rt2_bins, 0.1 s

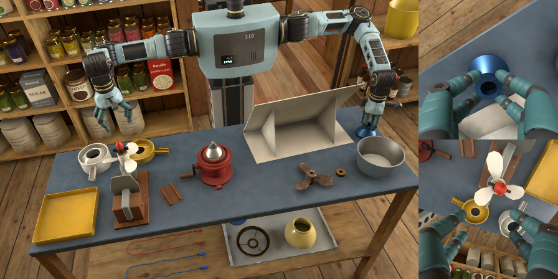R 336 -481 1098, 0 0 -100, 39 -92 0, 60, tips 18 -38 131, 19 38 131, -19 40 131, -19 -40 131. L 320 493 871, 0 0 -100, 87 -50 0, 18, tips 19 17 130, 19 -17 130, -19 -16 130, -19 17 130. Base. Camera 1227 -234 1783, -73 5 -68, 14 99 -8

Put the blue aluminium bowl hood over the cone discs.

0 128 128 128 128 128 128 117 128 128 128 128 128 128 128 128 128 128 128 128 129 128 137 128 128 128 248 128 128 128 128 128 128 128 128 128 128 128 128 128 128 128
